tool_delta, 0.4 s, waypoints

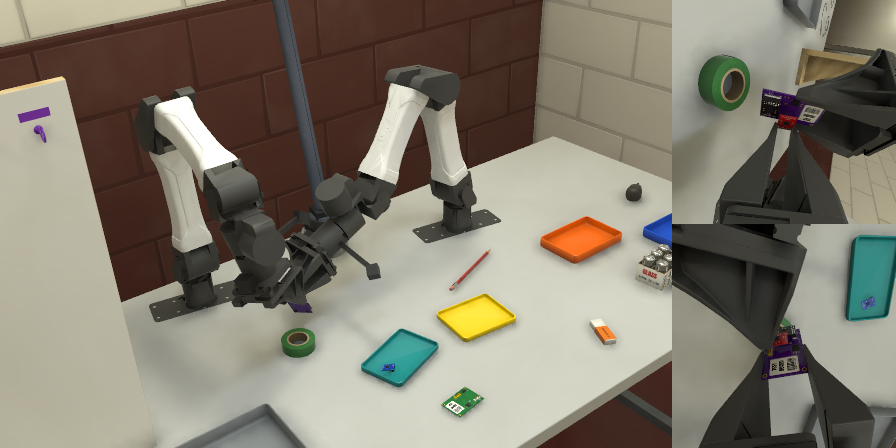R -124 770 1096, 28 96 -1, 85 -25 -47, 39. L -119 778 1125, -71 40 -58, -36 -91 -20, 15. Camera 875, -3 49 87, 100 6 0

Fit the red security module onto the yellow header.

R502500500500501502490 L500500500500500500490
